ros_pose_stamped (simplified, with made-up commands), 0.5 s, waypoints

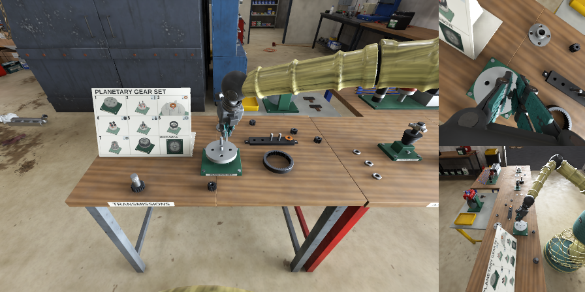R 758 122 1007, 33 17 -93, 48 -88 0, 11. Base. Camera 134 17 1449, 75 16 -64, 20 -98 0
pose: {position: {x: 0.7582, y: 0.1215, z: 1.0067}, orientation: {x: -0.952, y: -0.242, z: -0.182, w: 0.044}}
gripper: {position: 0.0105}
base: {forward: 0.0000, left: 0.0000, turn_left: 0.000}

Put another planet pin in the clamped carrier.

pose: {position: {x: 0.7300, y: 0.1744, z: 0.9926}, orientation: {x: -0.945, y: -0.267, z: -0.181, w: 0.051}}
gripper: {position: 0.0000}
base: {forward: -0.0001, left: 0.0000, turn_left: 0.000}
